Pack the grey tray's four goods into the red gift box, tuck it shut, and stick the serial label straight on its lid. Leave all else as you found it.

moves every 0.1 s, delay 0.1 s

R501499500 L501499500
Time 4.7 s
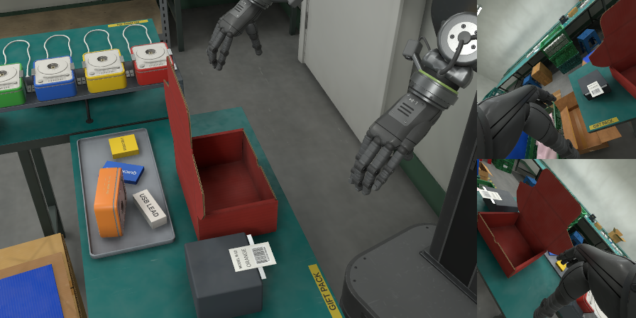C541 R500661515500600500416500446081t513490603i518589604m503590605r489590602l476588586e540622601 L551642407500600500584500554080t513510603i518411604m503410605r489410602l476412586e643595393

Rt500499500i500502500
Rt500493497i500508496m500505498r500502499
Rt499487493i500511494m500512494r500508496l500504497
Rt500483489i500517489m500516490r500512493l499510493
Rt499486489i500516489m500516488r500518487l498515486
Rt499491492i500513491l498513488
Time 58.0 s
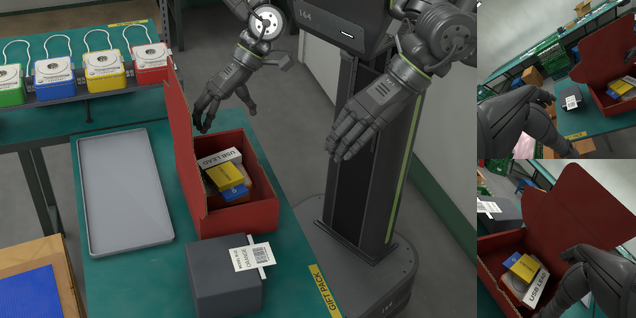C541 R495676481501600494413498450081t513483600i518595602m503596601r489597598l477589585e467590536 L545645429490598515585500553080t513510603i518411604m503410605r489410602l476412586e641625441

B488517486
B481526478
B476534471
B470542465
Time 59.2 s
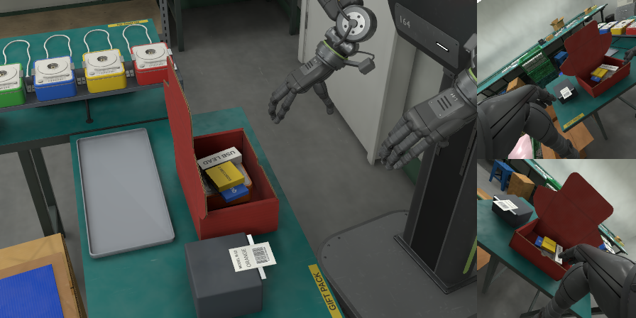C541 R534676486499600495403498477081t513483600i517595602m503596601r489597598l477589585e523590545 L567645421495598517596500526080t513510603i518411604m503410605r489410602l476412586e662625405

B469545462
B473538468
B479530474
B485522481
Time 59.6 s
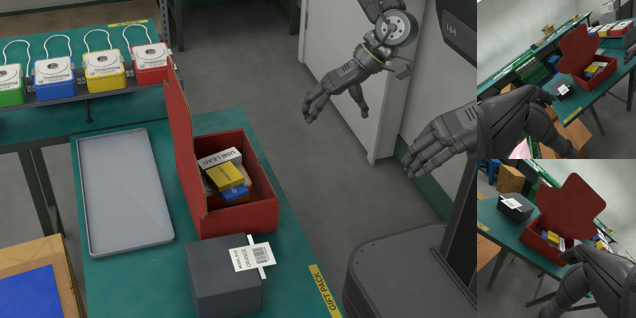C541 R550677484498600495401498489081t513483600i517595602m503596601r489597598l477589585e548590545 L576645415497598518599500514080t513510603i518411604m503410605r489410602l476412586e668625387

B491513489
hold
hold
hold
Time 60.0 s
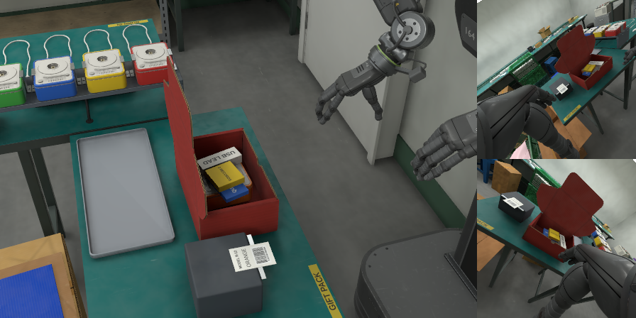C541 R554677483498600495400498491081t513483600i517595602m503596601r489597598l477589585e552590544 L577645414498598518599500512080t513510603i518411604m503410605r489410602l476412586e668625385

hold
hold
hold
L498498501499499500500
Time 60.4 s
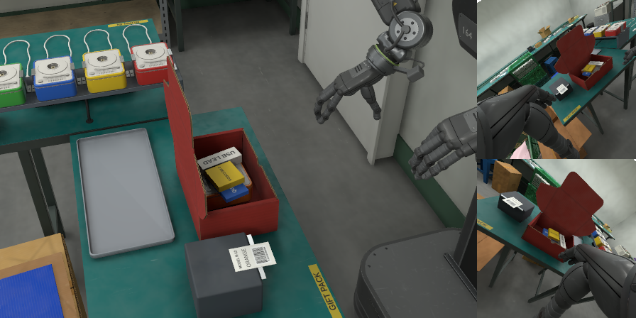C541 R554677483498600495400498491081t513483600i517595602m503596601r489597598l477589585e552590544 L577645414498598518599500512080t513510603i518411604m503410605r489410602l476412586e669625385

L489495502497497500500
L475491503494493501500
L459485507491490504500
L443480515489488507500
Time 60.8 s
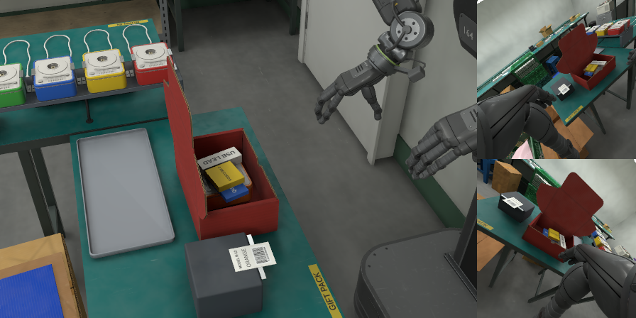C541 R554677483498600495400498491081t513483600i517595602m503596601r489597598l477589585e552590544 L573643414497599514599501516080t513510603i518411604m503410605r489410602l476412586e663620384

L432477528489489511500e429455501
L427477541491491514500
L431479551494494516500
L443483552498497516500
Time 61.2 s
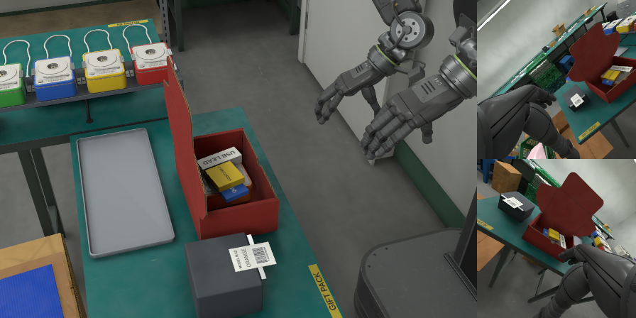C541 R554677483498600495400498491081t513483600i517595602m503596601r489597598l477589585e552590544 L555638419488599503596511526080t513510603i518411604m503410605r489410602l476412586e646609384

L461488543500500512500
L478493527501501508500
hold
L498498505500500502500
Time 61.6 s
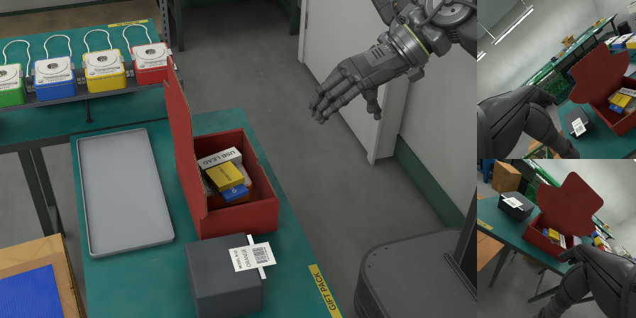C541 R554677483498600495400498491081t513483600i517595602m503596601r489597598l477589585e552590544 L539633433475597501593524527080t513510603i518411604m503410605r489410602l476412586e629602388

L500499502
hold
hold
hold
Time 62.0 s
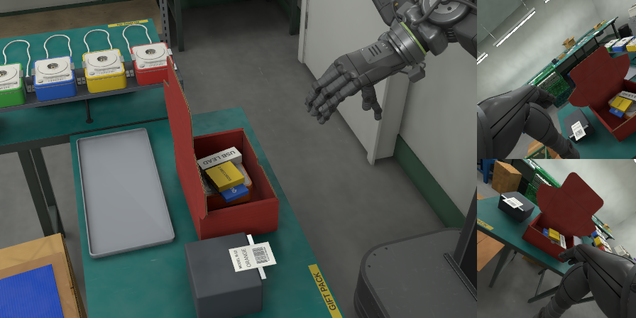C541 R554677483498600495400498491081t513483600i517595602m503596601r489597598l477589585e552590544 L538633434473596501593526528080t513510603i518411604m503410605r489410602l476412586e628602389

hold
Lm500503500
Li498500500m500520498r500513501l500504502
Li496500500m501543484r500537494l502524506
Li496500500m502548463r502553471l505549493
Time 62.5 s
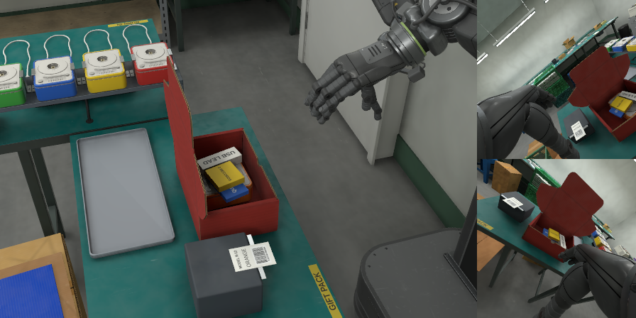C541 R554677483498600495400498491081t513483600i517595602m503596601r489597598l477589585e552590544 L538633434473596501593526528077t513510603i516411604m504431603r489424603l477419589e628602389

Li497500500m501531462r502542456l506551470
Lm501512475r502521463l504531460
Ll501508470
Lm500501495l500500489
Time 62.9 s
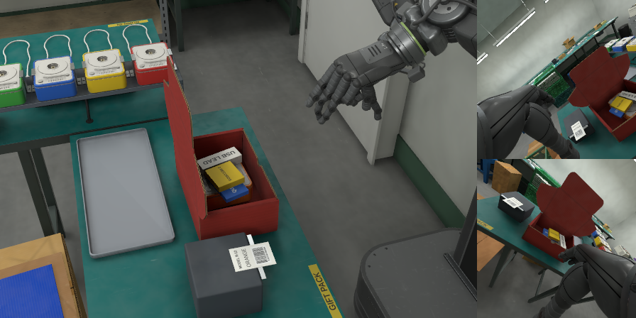C541 R554677483498600495400498491081t513483600i517595602m503596601r489597598l477589585e552590544 L538633434473596501593526528061t513510603i513411604m505462566r491466561l482468558e628602389

Ri500501499l499504497 Lr500500498l500499497
Ri500500499m500497501r501500500 Lr500499496l501500498
Rt500502501i498499500m500479501r500486503l499503498 Lr500500498
Rt500504503i497498501m501455488r500461497l501477506 Lr500500498
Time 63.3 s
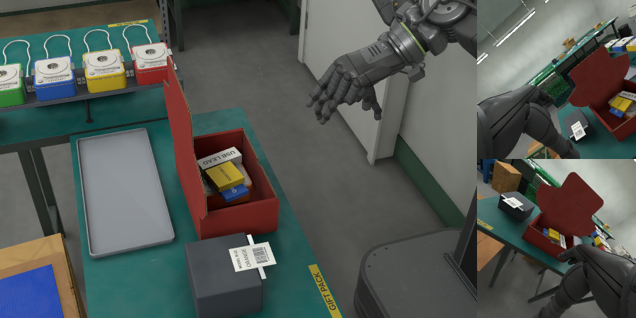C541 R554677483498600495400498491081t513483600i517592603m503595602r489596599l477591584e552590544 L538633434473596501593526528061t513511603i513411604m505463562r491466557l482467551e628602389

Rt500506503i496498500m502448469r501442475l504449495 Lr500500499
Ri497498500m502463464r502453459l506444472
Ri498499500m501483472r502475464l504465461
Rr501495480
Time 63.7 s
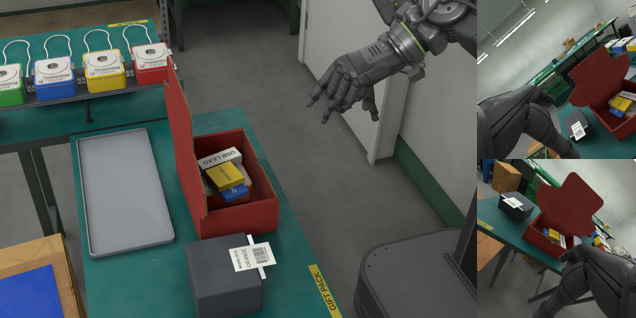C541 R554677483498600495400498491063t513488603i513589604m505540571r491536570l482536571e552590544 L538633434473596501593526528061t513511603i513411604m505463562r491466556l482467550e628602389

Rm500498495r501499492l500500488
hold
Rr500499497l500500498
hold
hold
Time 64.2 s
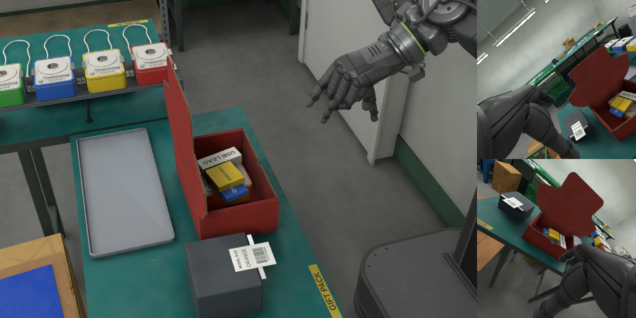C541 R554677483498600495400498491061t513489603i513589604m505537563r492534557l482533550e552590544 L538633434473596501593526528061t513511603i513411604m505463562r491466556l482467550e628602389

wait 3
R491496506497500501500t500510502i500489502 L496499503t500495501i500504501
R480491511494500501500t500516502i500484502 L490499505500500501500t500490501i500510501
R464484518490501502500t500516501i500484501 L481498508t500489501i500512501
R452479524487501503500t500512500i500488500 L474498511499500502500t500487500i500513500
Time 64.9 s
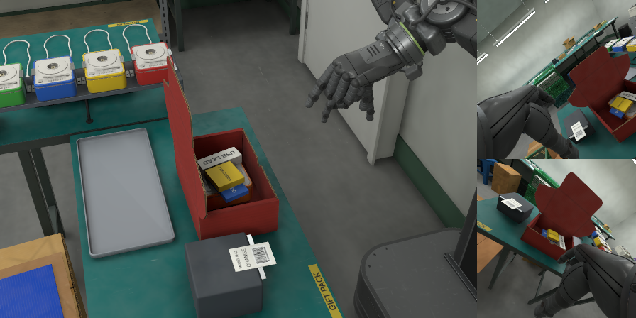C541 R552676484497600493400497491049t513497605i513580605m505537563r492534556l482533550e551590547 L537633434473596501593526528054t513506604i513416605m505463562r491466556l482467550e627601389

R444476528485501503500t500508500i500496500e499500570 L470498512499500502500t500488500i500511500
R440475530484501504500t500502500 L469498512499500502500t500495500i500506500
R439474530483501504500t500506500i500495500m500500499r500500499e503518575 L468498511499500502500t500498500i500501500
R439473530483501504500t500501500i500498500e505524572 L468498511t500491500i500508500r500500499l500500499
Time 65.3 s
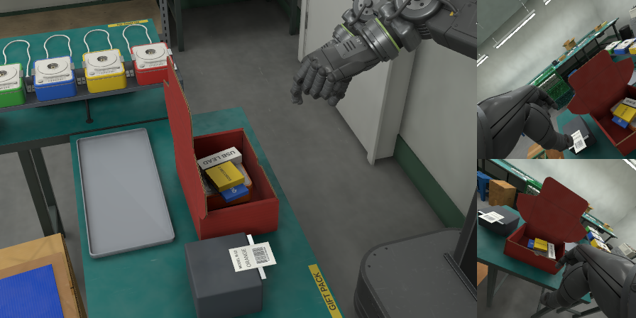C541 R533668492494597476401492493032t513509605i513570605m505537563r492534556l482533550e551591573 L527633438471596500592527527033t513493604i513430605m505463562r491466556l482467550e617600394

R439474531483502504500t500503500i500496500e508525564 L468498511500500503500t500499500i500502500l500499500
R438474531483502504500t500499500i500501500e510527555 L468498512500500503500t500496500i500506500
R438475530483502504500e511528549 L468498511t500501500i500498500l500500501
R439474529483501504500e510526539 L468498511499500503500
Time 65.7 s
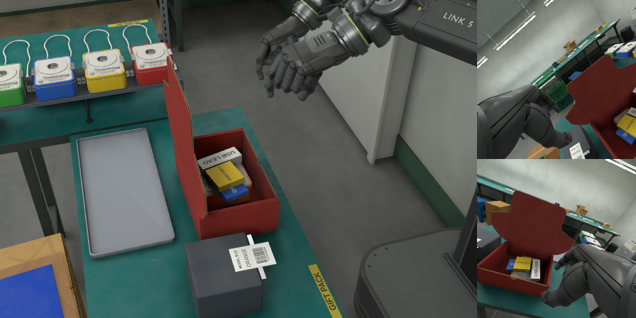C541 R515661500491592461401488496028t513511605i513567605m505537562r492534555l482533550e553596588 L518632441470595500592529527028t513489605i513434605m505463562r492466555l482467550e611599397

R440475528483501505500e509520529 L467499512
R442477524484502505500 L465499515
R449482515485502504500 L461500523499500502500
R457487505487502503500 L456501532
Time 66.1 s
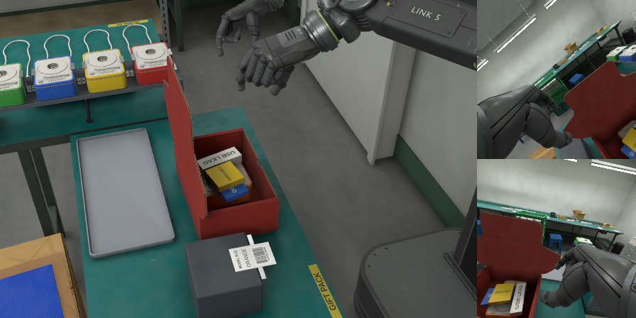C541 R496653508487583445401484500030t513510605i513568605m505537562r492533555l482533550e556603599 L507632445468595499591531527029t513489605i513432605m505463562r492466555l482467550e602599404

R463492496488501503500 L451503540499500502500e456503549
R467495490489501503500 L448503545500500503500e455506556
R469497488489501503500 L447504548e456509563
R471498486489501503500 L449504549e459513568
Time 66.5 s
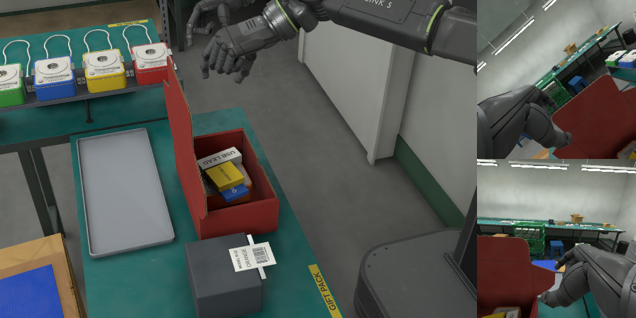C541 R482649509484574435402481503030t513510605i513568605m505537562r492533555l482533550e554607598 L492633456467594499591532527029t513489605i513432605m505463562r492466555l482467550e590600417

R475502484491501502500 L454504548500500502500
R480506482493501502500 L461504545
R487509482 L473503538
R493510484 L483503529e487518542
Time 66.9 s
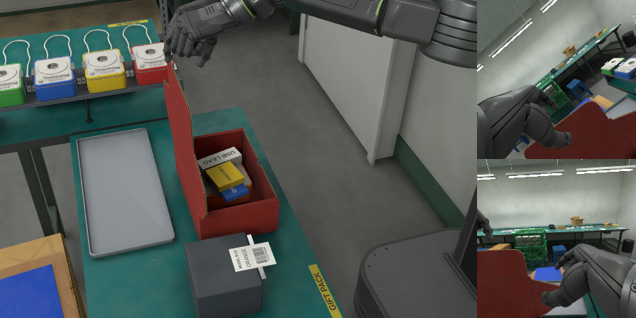C541 R472650503481566427402479506030t513510605i513568605m505537562r492533555l482533550e549613591 L474634473466594499590533527029t513489605i513432605m505463562r492466555l482467550e577605443

R498507488 L493501517e492514525
hold
R501501497
hold
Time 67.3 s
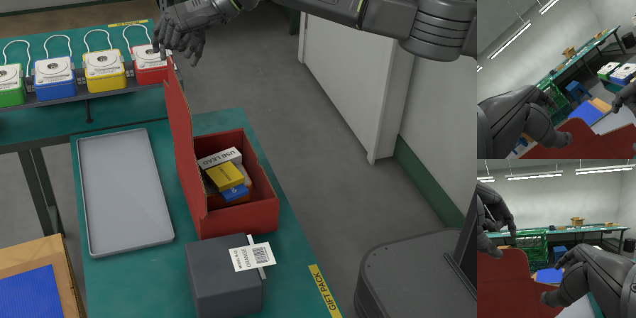C541 R471652500481565427403479507030t513510605i513568605m505537562r492533555l482533550e548615589 L471635479465594499590534527029t513489605i513432605m505463562r492466555l482467550e575608448

hold
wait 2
R502499499
R502499498 L503499497
R502499497
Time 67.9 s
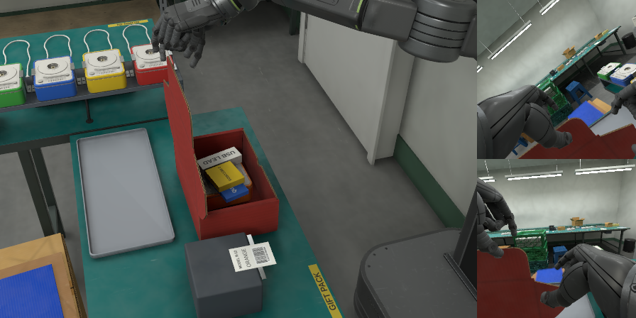C541 R471653500480565427403479507030t513510605i513568605m505537562r492533555l482533550e548615589 L471635479465594499590534527029t513489605i513432605m505463562r492466555l482467550e575608448

hold
hold
R502499499
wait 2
R500503496 L503503499
R499507492 L503507499
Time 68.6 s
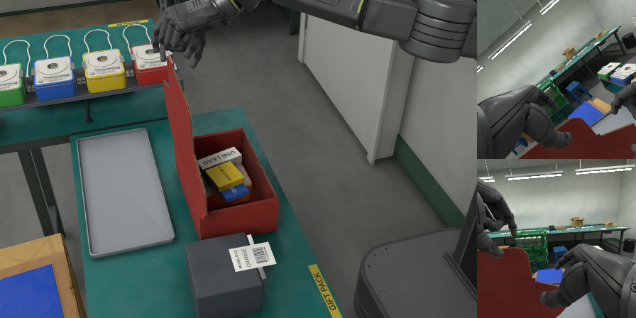C541 R471652499480565427403479507030t513510605i513568605m505537562r492533555l482533550e548616588 L471635478465594499590534527029t513489605i513432605m505463562r492466555l482467550e575608448

R497513484 L504513499e498513496
R495518479 L505517499
R495521475 L506519500
R495520475 L509518501
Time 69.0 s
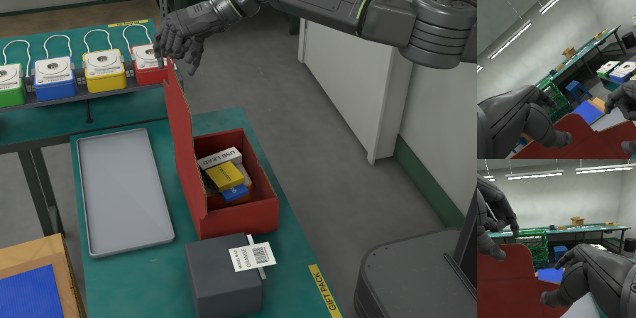C541 R469657495481565427402479507030t513510605i513568605m505537562r492533555l482533550e546619583 L472639478465594499590534527029t513489605i513432605m505463562r492466555l482467550e575611446

R497515481e494513479 L515514503
R499509488e496507485 L522509506
R501504494e498502491 L528506508
L531504508
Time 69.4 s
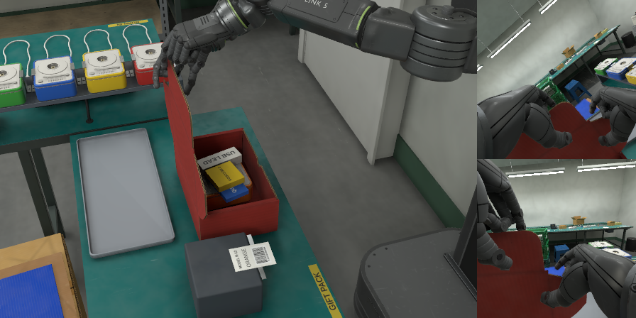C541 R468662489481565427402479507030t513510605i513568605m505537562r492533555l482533550e544622578 L475644479465594499590534527029t513489605i513432605m505463562r492466555l482467550e575612442

L532505508
L531508508
L529512508i499501500
L528517508e503500490
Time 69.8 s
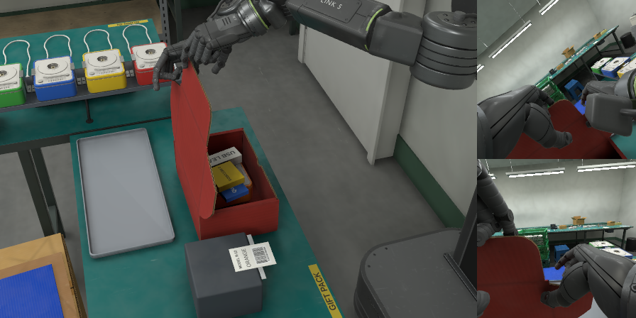C541 R468662489481565427403479507030t513510605i513568605m505537562r492533555l482533550e544622578 L484645482464593499590535527029t513489605i513431605m505463562r492466555l482467550e577611436

L525521507e502500493
Rt501504500 L522525506i500505500e501503495
R500500499t501506500 L517530504500500499500i501507500e500510496
Rt502507500 L512534503i501510500e498514499
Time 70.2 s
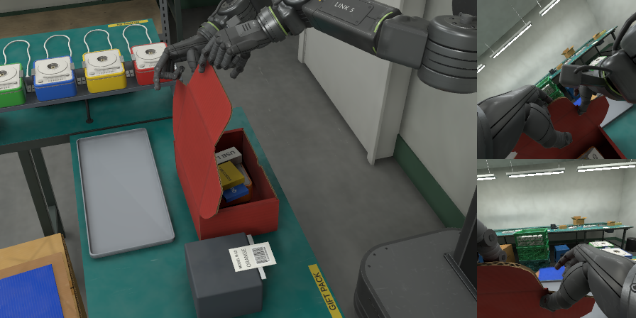C541 R469662489480565427403479507034t511506605i513568605m505537562r492533555l482533550e544622577 L493651485463593499589536527033t513489605i512424605m505464561r492466555l482467550e578612432

Rt502507500 L506533501i501512501m501500502
Rt503508500 L505526501i501511501
L509516502i501509500
Rt501508499 L514507503i501510500m500500499
